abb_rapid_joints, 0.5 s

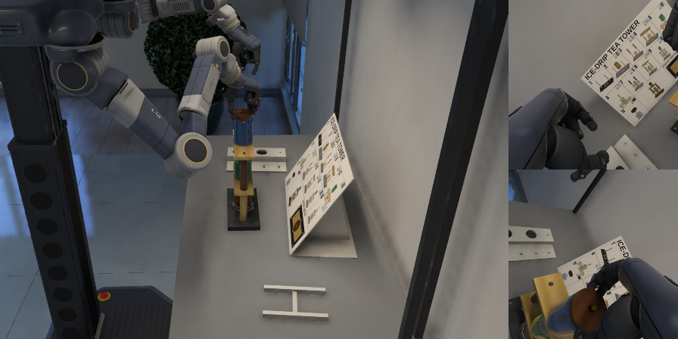R joints 7 51 -57 103 31 -91 26, 446 67 344, 1 -1 -100, 77 64 0, 51, tips 15 14 124, 24 80 125, 6 79 125, -10 43 56, -22 42 51. L joints 79 84 -79 109 82 -65 10, 469 292 393, 0 0 -100, -94 34 0, 17, tips 15 -24 124, 15 -69 125, 6 -44 74, -10 -40 66, -21 -39 60. Torso joints 673. Base. Camera 384 -1288 939, 6 86 -50, 100 -6 2
T_ROB_R: MoveAbsJ [6.5,50.9,-56.9,102.8,31.4,-91.2,26.1], vmax, fine, tool0;
T_ROB_R: g_MoveTo 50.7;
T_ROB_R: Set_thumb [15.3,13.8,124.3];
T_ROB_R: Set_index [23.7,79.6,125.2];
T_ROB_R: Set_middle [5.7,79.4,125.1];
T_ROB_R: Set_ring [-10.4,42.7,55.6];
T_ROB_R: Set_little [-22.0,41.6,50.7];
T_ROB_L: MoveAbsJ [78.7,84.2,-79.4,109.0,81.6,-65.2,10.4], vmax, fine, tool0;
T_ROB_L: g_MoveTo 17.1;
T_ROB_L: Set_thumb [14.7,-24.4,123.9];
T_ROB_L: Set_index [14.9,-69.3,125.3];
T_ROB_L: Set_middle [6.4,-43.5,73.7];
T_ROB_L: Set_ring [-9.6,-40.1,66.1];
T_ROB_L: Set_little [-21.4,-38.8,59.6];
Set_torso [672.9];
Set_base [0.0,0.0,0.0];

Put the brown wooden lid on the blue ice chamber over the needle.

T_ROB_R: MoveAbsJ [7.3,49.0,-58.0,102.7,29.9,-89.5,25.5], vmax, fine, tool0;
T_ROB_R: g_MoveTo 36.0;
T_ROB_R: Set_thumb [15.3,31.8,121.3];
T_ROB_R: Set_index [22.7,71.1,124.2];
T_ROB_R: Set_middle [5.8,69.3,123.0];
T_ROB_R: Set_ring [-10.6,43.0,55.3];
T_ROB_R: Set_little [-21.5,41.4,51.0];
T_ROB_L: g_MoveTo 17.2;
T_ROB_L: Set_thumb [14.6,-24.5,123.9];
T_ROB_L: Set_index [14.7,-69.0,125.3];
T_ROB_L: Set_middle [6.3,-43.9,73.2];
T_ROB_L: Set_ring [-9.6,-40.1,65.9];
T_ROB_L: Set_little [-21.3,-38.8,59.6];
Set_base [0.1,-0.1,0.0];
